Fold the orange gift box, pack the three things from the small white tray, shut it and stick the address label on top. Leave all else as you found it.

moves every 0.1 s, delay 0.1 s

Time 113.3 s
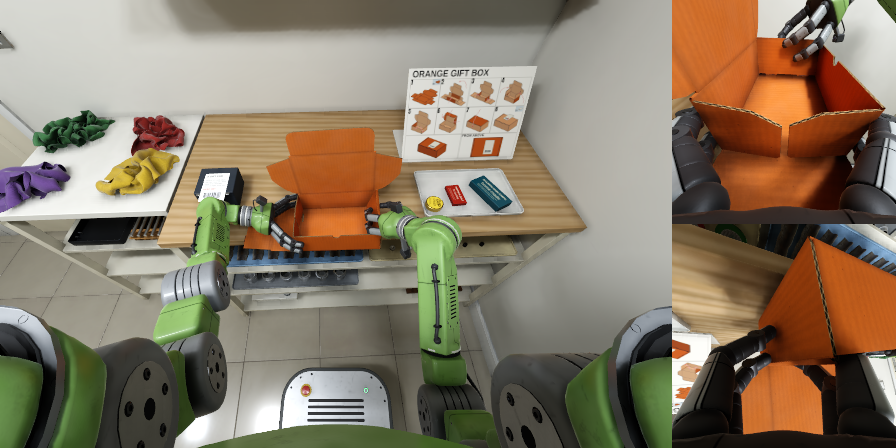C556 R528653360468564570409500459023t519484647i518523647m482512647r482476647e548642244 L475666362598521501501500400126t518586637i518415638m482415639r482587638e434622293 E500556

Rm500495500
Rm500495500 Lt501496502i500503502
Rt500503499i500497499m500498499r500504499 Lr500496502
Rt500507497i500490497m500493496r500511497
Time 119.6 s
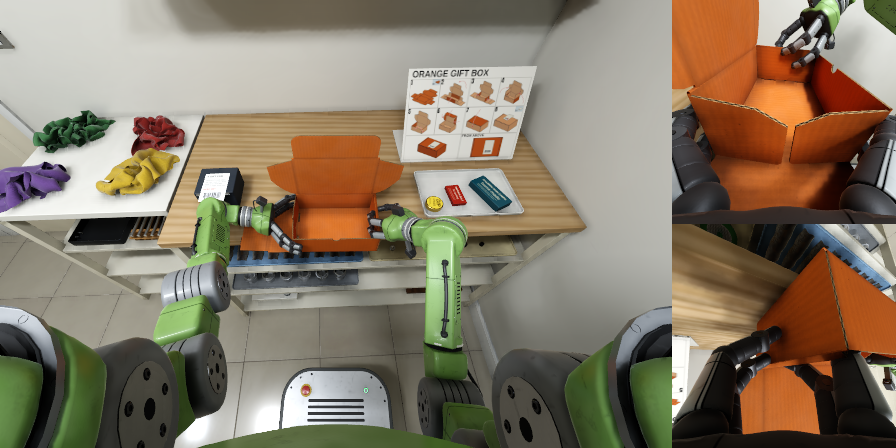C556 R528658360458563565416500445010t519490645i518516646m482501644r482476646e548643247 L475666362598521501501501400126t518593634i518411636m482412637r482591635e434622293 E500556

Li500505503
Li500502501
hold
Rr500516496
R499508497t500499500i500495498m500492495r500515496
R499510497m500493496
Rr500514496
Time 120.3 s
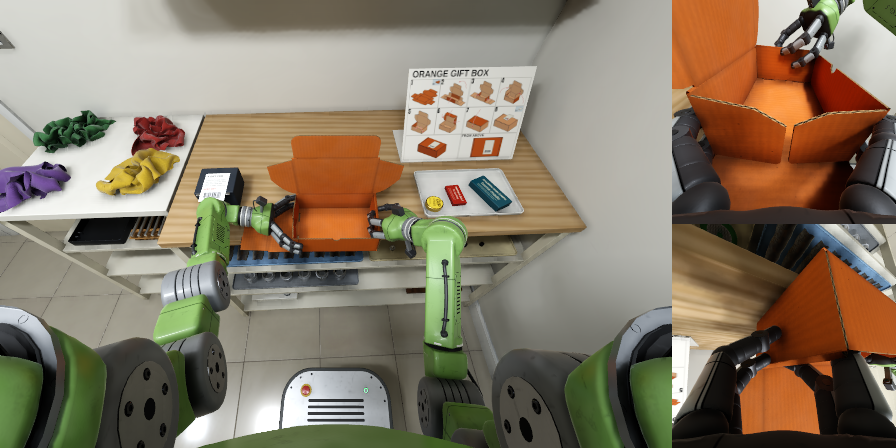C556 R528658360458563565416500445010t519490645i518516646m482501644r482476646e548643247 L475666362598521501500501400126t518590635i518414638m482414638r482589636e434622294 E500556

Ri500496498m500494496 Lt500496503i500501501m500502501r500492505
Rr500514497
Ri500497499
Lt501495503
Rm500494497
R499508498t500501500i500495498m500493496r500515496 Lr500493504
R499504498t500506497i500488495m500492496r500519495
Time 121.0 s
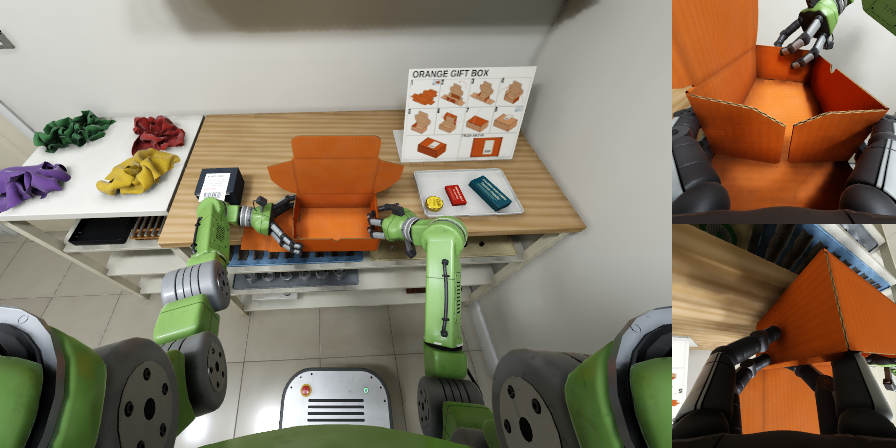C556 R528659361458564564416500445011t519489645i518517646m482501643r482475646e548643248 L475666362598521500500501400126t519590635i518413637m482414638r482588637e434622294 E500556

R498498498t500507497
R498492498m500491496
R498487498t500505498m500491495 Lt500496503
R498486497
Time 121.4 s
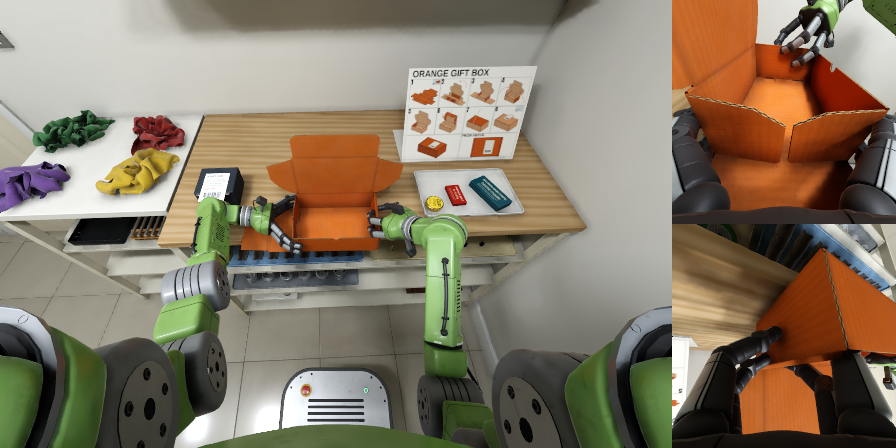C556 R528656360458564564416500445008t519491644i518515645m482501644r482475646e548642248 L475666361598521500500500400126t519590635i518413637m482414638r482588637e434622293 E500556

R498486497 Lm500502501
R498491498m500490494r500519494
Ri500490496 Lt500497502i500499500m499500500r500496502
Lt500498501i500498499m500499500r500498501
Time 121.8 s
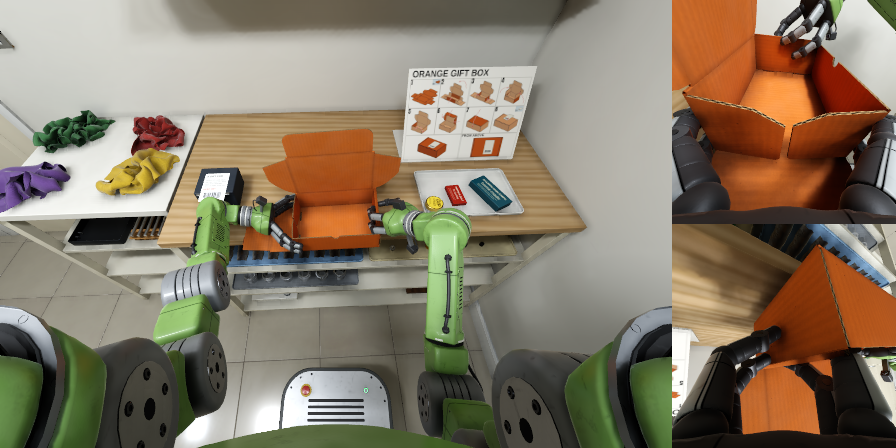C556 R527652360458564564416500445009t519490644i518515645m482502644r482476646e548642249 L475666362598521500500501400126t518590635i518412637m482413638r482587638e434622293 E500556

Lt500499500m500498499r500499500
Lt501500500i500499499r499500500
Lt500499501i500502501m500502501r500499501
Lt500495503i500506503m500507503r500494503
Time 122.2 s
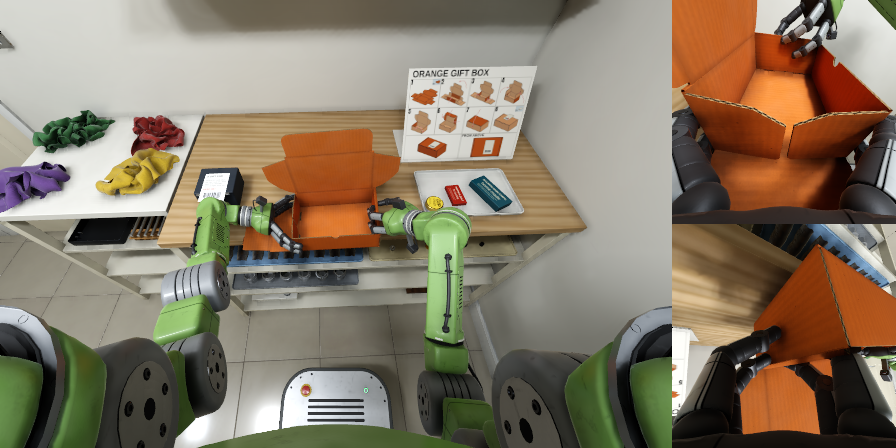C556 R527652360458564564417500445009t519490644i518515645m482502644r482476646e548642249 L475666362598521501501500400126t519592634i518411636m482412637r482589637e434622293 E500556

Lt500493504
Li500504502m500504502
Lt500494504
Rt499505498i500491496m500488493
R501503499500500500500 Li500502501
R503508499500501500500
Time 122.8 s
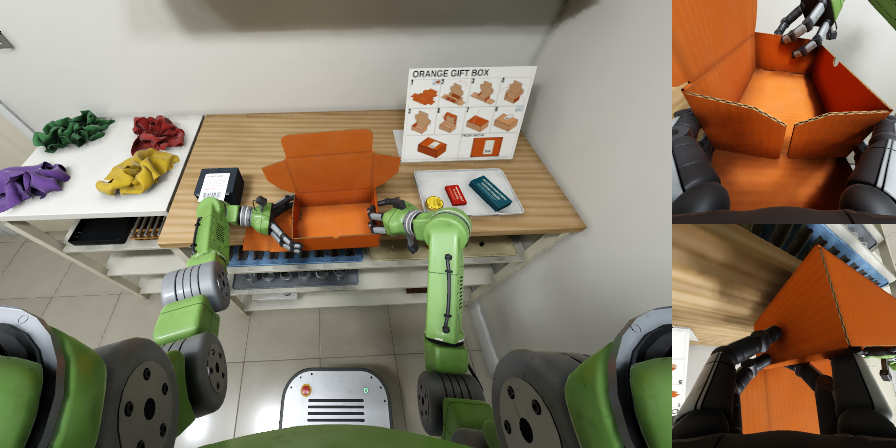C556 R527652360458564564417501445009t519490644i518515645m482502644r482476646e548642249 L475666362598521501501500400126t518590635i518414638m482414638r482587637e434622293 E500556

R504510499500502501500
R505510499500502501500
R505510500500502500500
R505509500499503499500 Lt500495503i500503502m500506503r500494503
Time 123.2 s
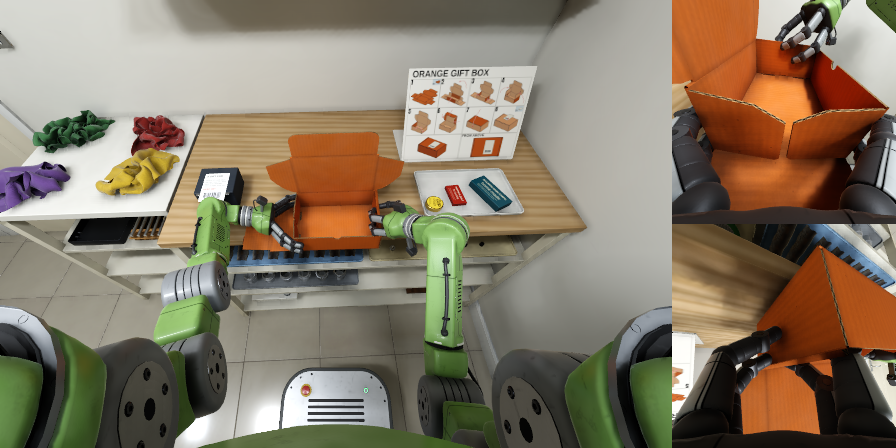C556 R529657361460564566414500448008t518491644i518516645m482502644r482477646e548643247 L475666362598521501501500400126t518588636i518414638m482413638r482587638e435622293 E500556

R502504499496508498500t500503499i500490497m500487493 Li500504503r500494504
R499500497493513497500i500489496e499500503 Lt500499501i500500501m500504502r500497502
R497499497492515496500i500490496r500516495 Lt500501500i500498499m500502502r500499501
R497498498491516496500t500505498i500492497r500514496 Lt500502499i500497498m500501501r499500500
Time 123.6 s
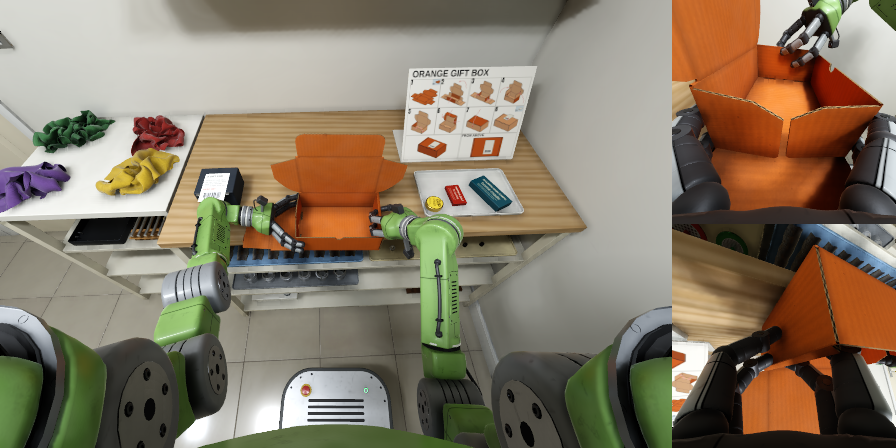C556 R530658361474571566407500463007t518490645i518513645m482502644r482480645e548642247 L475665362598521501501500400126t518587637i518414638m482413638r482586639e435622293 E500556

R497497498488514496500t500504498i500497499m500490494r500511497 Lt500503498i500497498m500499500r500501499
R498495499487512497500t500506497i500497499m500488493r500512496 Lt500504498i500496498m500495497r500505497
R498495500485511497500t500507497i500497499m500487493r500512496 Li500496498r500506497
R499497500487509498500t500508496m500487493 Li500497498r500504497
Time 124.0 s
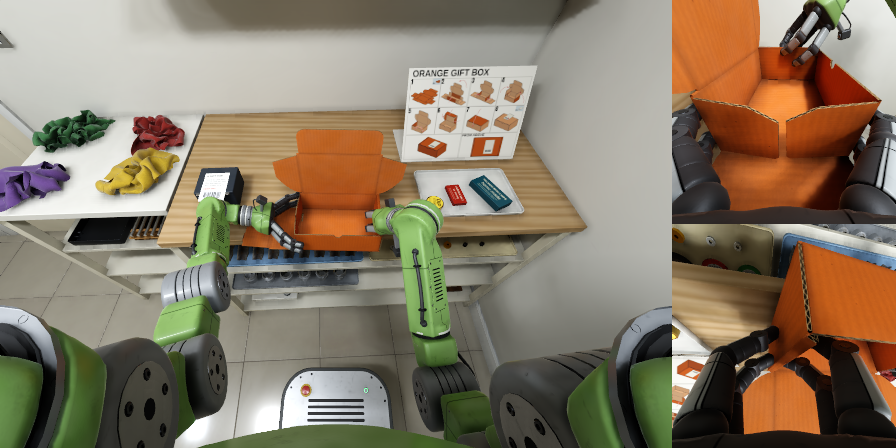C556 R529657360488581557402500480007t518488646i518512644m482502643r482481645e546639257 L475665362598521501501500400126t518591635i518410636m482411637r482589637e435622293 E500556

R499498499493505499500 Lm500499499r500501499
Rt500509496i500499500m500488494r500510497
Li500501500
R501499499500500500500 Li500502501
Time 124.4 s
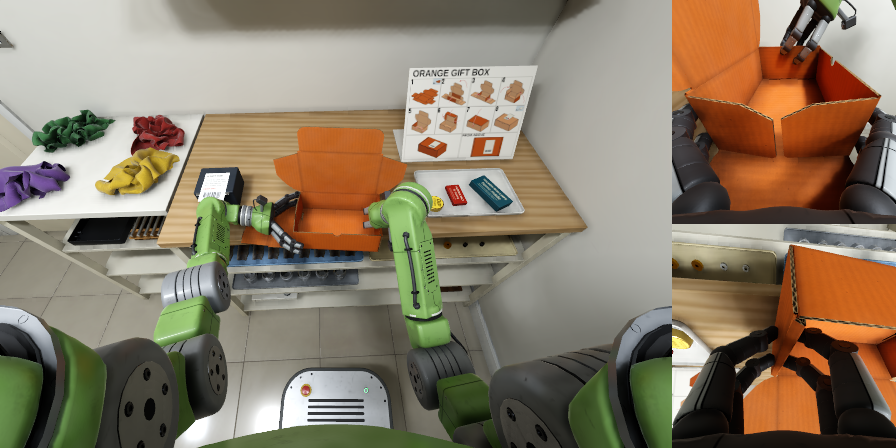C556 R529657360493586551401500486007t519488646i518511644m482503643r482482645e545637260 L475665362598521501501500400126t518592635i518407634m482409635r482591635e435622293 E500556

R501499499499501500500
R500499499497502500500
R499498499492504500500 Li500501501
R499497500486506499500
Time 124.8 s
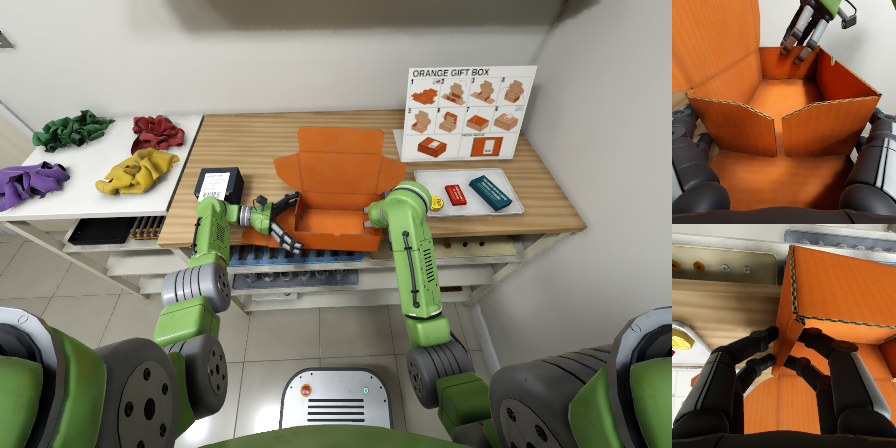C556 R529657360494587549401501487007t519488646i518512644m482503643r482482645e545636263 L475665362598521501501500400126t518592635i518408634m482409635r482591635e435622293 E500556

R499497501483506499500 Li500502502
R499497501481505499500i500493497r500508497
R500496501480504499500 Li500503502
R500496502480503500500i500496497 Li500504502
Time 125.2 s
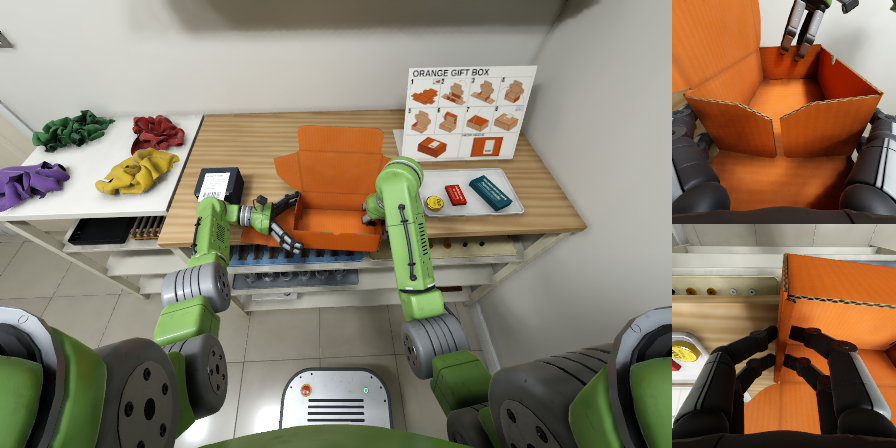C556 R528655359499596526400500494006t519487646i518509644m482503643r482483645e542627276 L475665362598521501501500400126t518592635i518407634m482409635r482591635e435622293 E500556

R501497501486502500500 Li500504502
Rt500511495i500499499r500507498
Li500503502
hold
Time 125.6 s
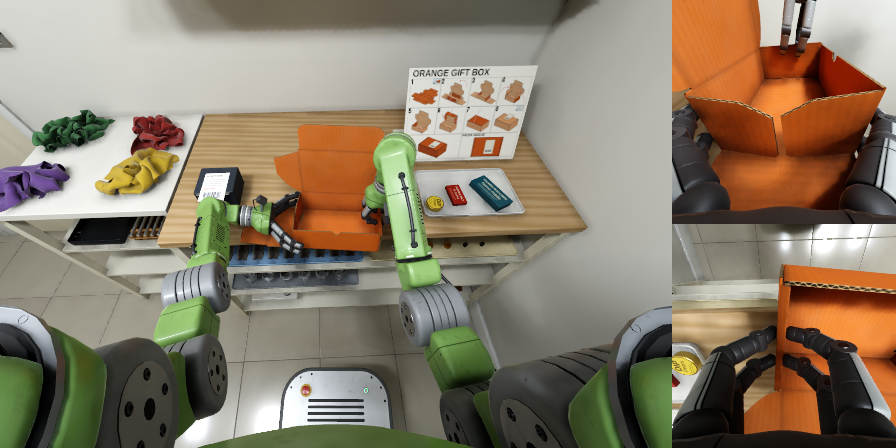C556 R528655359500599511400500496006t519487646i518509643m482503644r482483645e541621281 L475665362598521501501500400126t518592635i518408635m482409635r482591635e435622292 E500556

Li500503502
hold
L501499499
R502500500 L502499499
hold
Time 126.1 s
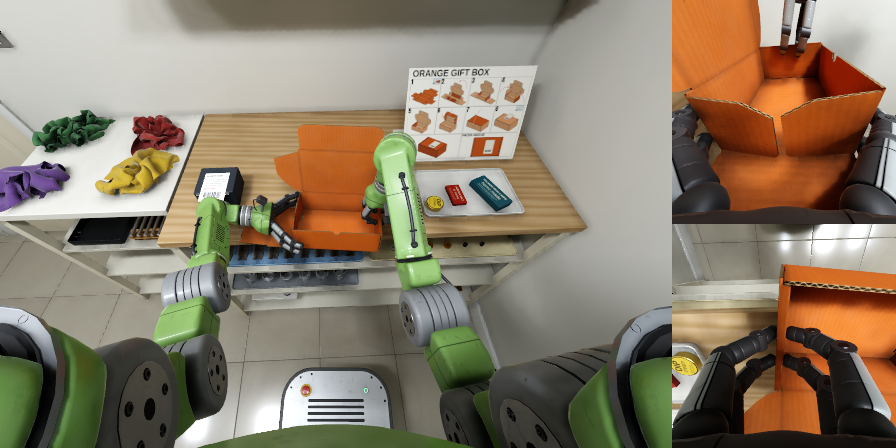C556 R529655360500599511400500496006t519487646i518509643m482503644r482483645e541621282 L476665362598521501501500400126t518592635i518408635m482409635r482591635e435622293 E500556

R501500499 Li500504502
hold
Lr500499501
R501500498501500500500 Lt500497502i500501501m500503502r500497503
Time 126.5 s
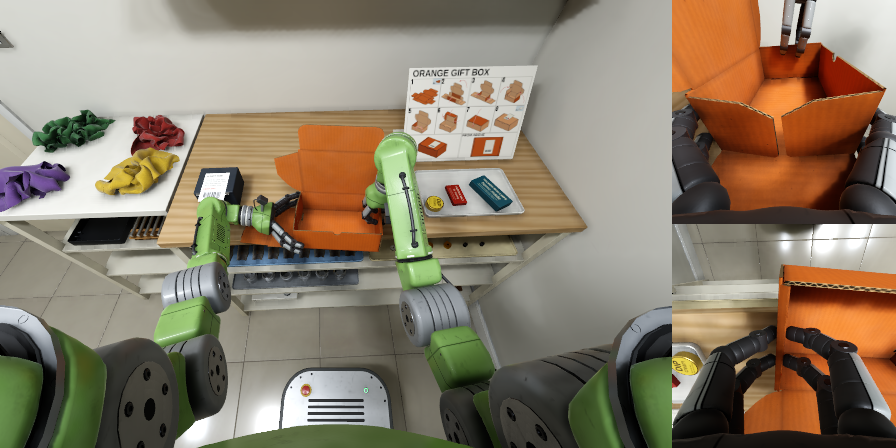C556 R529655360500599511400500496006t519487646i518509643m482503644r482483645e541621282 L476665362598521501501500400126t518592635i518409635m482409635r482591635e435622292 E500556

R502501495508500501500t500512494i500499500m500486493r500506499 Lt500495503i500504503m500505503r500496503
R504501493515501501500 Lt500492504i500509505m500510505r500490505
R503500492519501501500 Lt500490505i500516508m500515507r500485507
R502499494519500501500 Lt500491504i500515507m500514506r500486506
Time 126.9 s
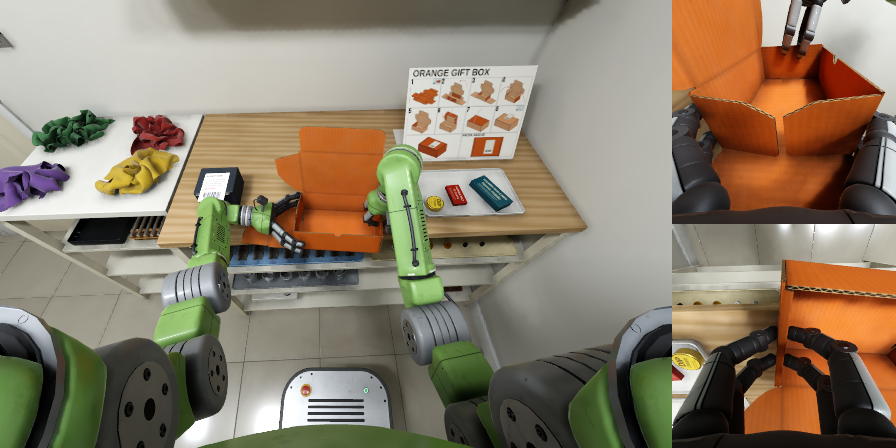C556 R530655358499596530400500496005t519489645i518510643m482504645r482484645e543630271 L476665362598521501501500400126t518585639i518412637m482415639r482586638e435622292 E500556

R500499495519499501500t500509496m500483490 Lt500494503
R500499496520499501500
R500499495520497502500 Li500514506
R500499495519495502500 Lr500488505
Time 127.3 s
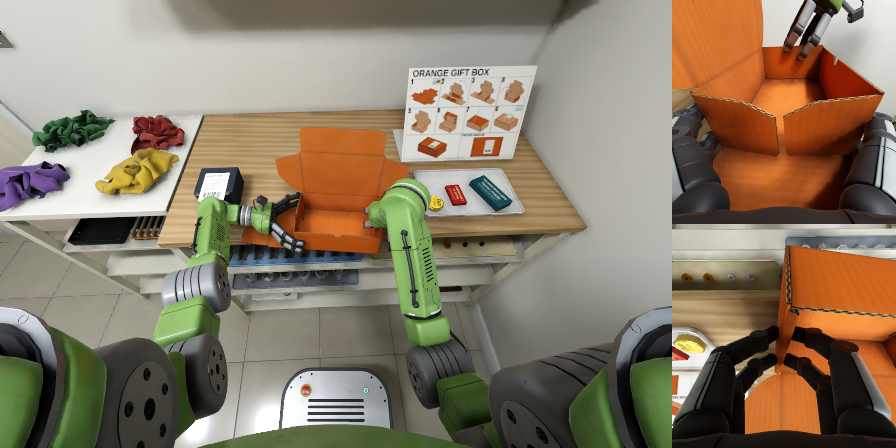C556 R530655357496584554400500492006t519489645i518511644m482504645r482484645e546638256 L476665362598521501501501400126t518584639i518413637m482416639r482586638e435622293 E500556

R501499495519495503500 Li500513506
R501499495519494503500
R501500495517492503500t499510496i500495498m500488493r500502499
R500500496515489503500
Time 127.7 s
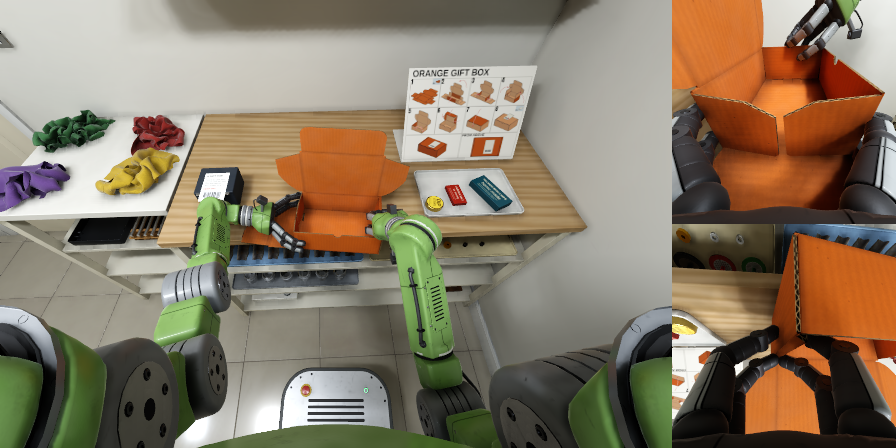C556 R529654356487567573402500482006t519489645i518512644m482499642r482486645e549642241 L476665362598521501501501400126t518584639i518413637m482416639r482585638e435622293 E500556

R500500496513488504500t499508496m500491494r500508496
R500500497510486504500m500496499
R500500498505483502500
R499501499502483501500t499507497m500498500
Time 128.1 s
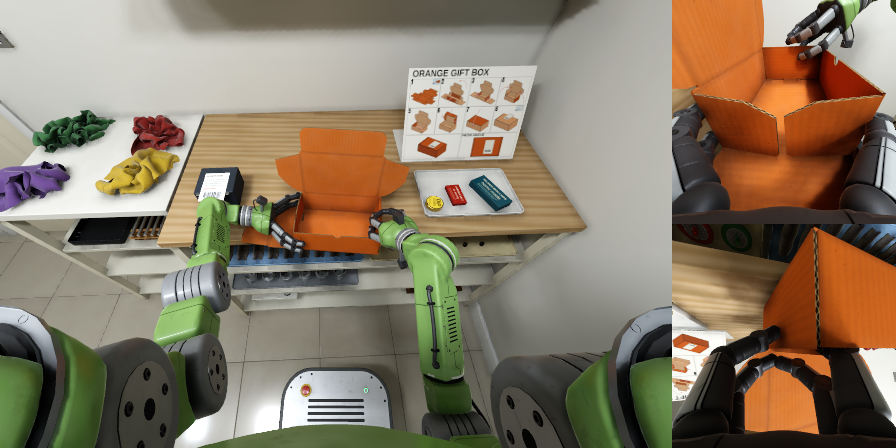C556 R529653356467557576408500460007t519490644i518513645m482496641r482485644e548643235 L475665362598521501501502400126t518584639i518413638m482416639r482586638e435622293 E500556

R499500499501489500500
R499500499 L501499499498499500500
hold
hold
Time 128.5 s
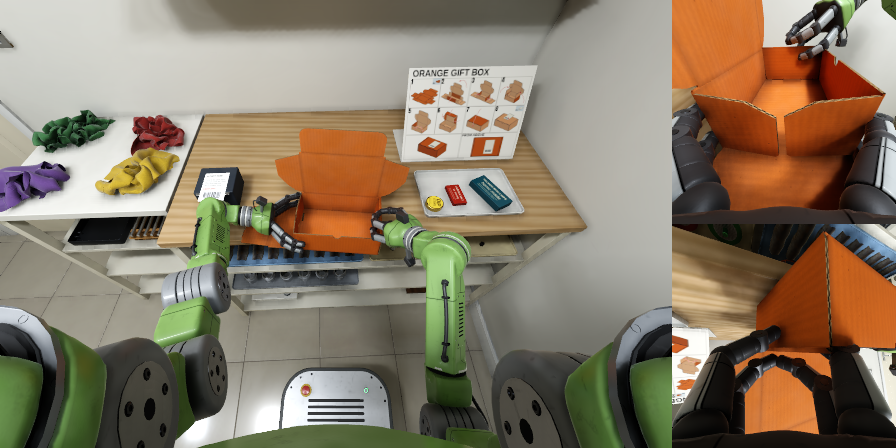C556 R529653356463557574410500455007t519490644i518514645m482497641r482485644e547643236 L475665362598521502501502400126t518584639i518413638m482416639r482586638e435623292 E500556

hold
L502499500m500511505r500487506
Rt499506498i501492497
hold
R499500499501498499500i501493497 Lt501497502i500508504m500507503r500491504
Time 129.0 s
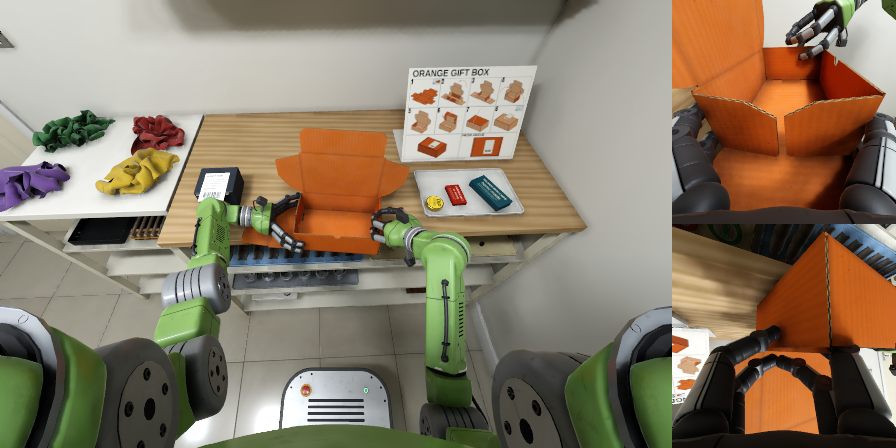C556 R529653356463557574411500455008t519490644i518513645m482497641r482485644e548643237 L475665362598521502501502400126t518584639i518413638m482416639r482586638e435623292 E500556

R498500498500497494500i501493497r500508497 Lt500499500i500502501m500502501r500498501
R498499498498496489500i501493497m500497499 Lt500501499i500499499m500499499r500501499
R497499499496495488500i502493497
R497499500494496489500t498505498i502493496m500498499
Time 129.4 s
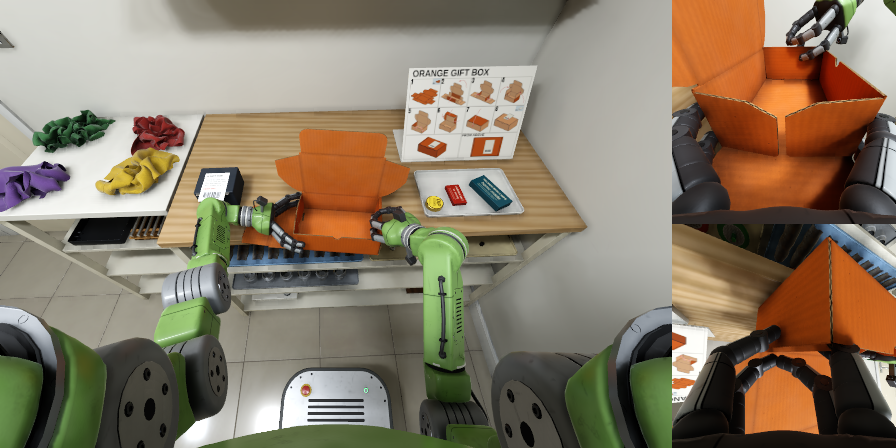C556 R529653355468564570413508452008t519490644i518514645m482497641r482485644e548643240 L476665362598521502501501400126t518586637i518412637m482414638r482587637e435623293 E500556

R498499501491499491500i502491496
R499501501490500493500i502491496
R499503500494500496500i502491496r500507497 Lm500501501r500499501
R500505499i502491496 Lt500498502
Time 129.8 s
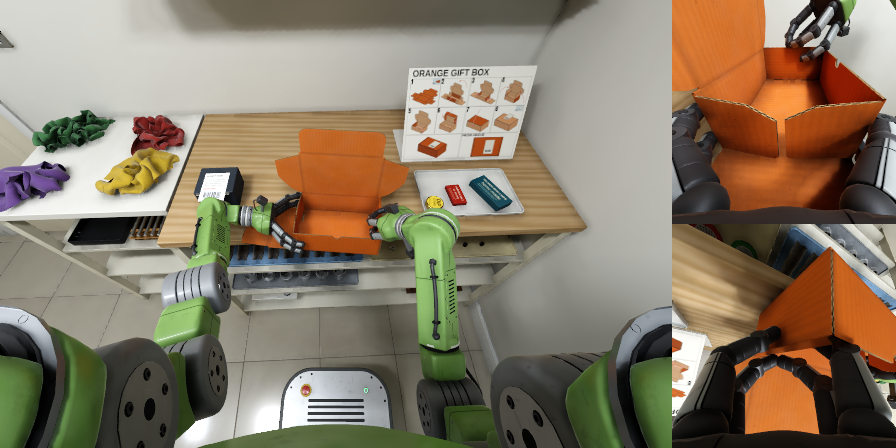C556 R528654356474574562414512450008t519490644i518514645m482498642r482487644e548641247 L476665362598521501501500400126t518587637i518412636m482414638r482587637e435622292 E500556

R500507499498500500500i502491496r500506498
R500509499498500500500i502490495 Li500501501
R500511500t499504499i502490495r500505499 Lt500497501m500502501
R500512500i502490495 Lm500503501
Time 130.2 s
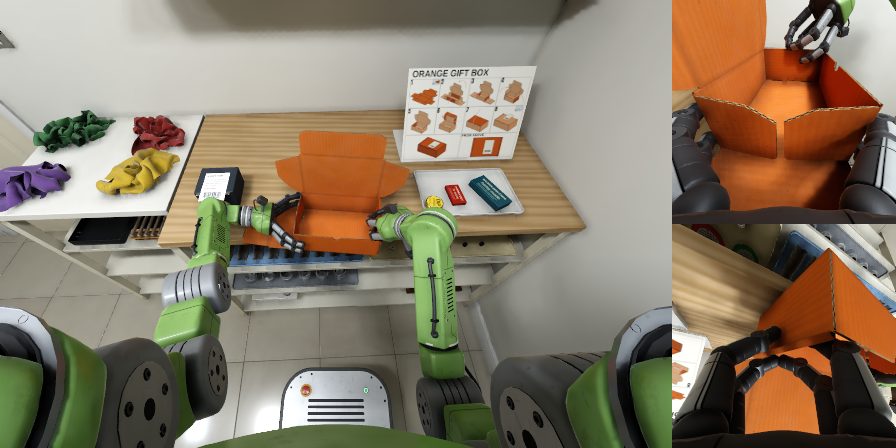C556 R528655356475574562414512450008t519490644i518514645m482499642r482488643e548641248 L476665362598521502501501400126t518586638i518411636m482413638r482586638e435622294 E500556

R500511500497500500500i502489495r500503500
Rt500504498i500492496r500504499 Lm500504502
hold
Li500502501
